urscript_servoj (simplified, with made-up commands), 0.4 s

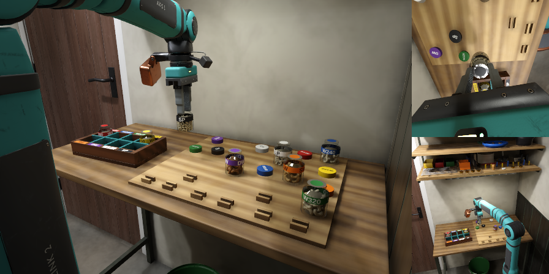R joints -13 -6 103 -1 83 -83, 587 116 167, 0 -1 -100, -100 -9 0, 34. Camera -64 -295 331, 84 44 -31, 46 -89 -2
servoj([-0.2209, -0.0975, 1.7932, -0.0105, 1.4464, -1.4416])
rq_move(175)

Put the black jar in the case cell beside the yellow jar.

servoj([-0.4276, -0.1085, 1.8071, -0.0014, 1.4443, -1.2365])
rq_move(199)
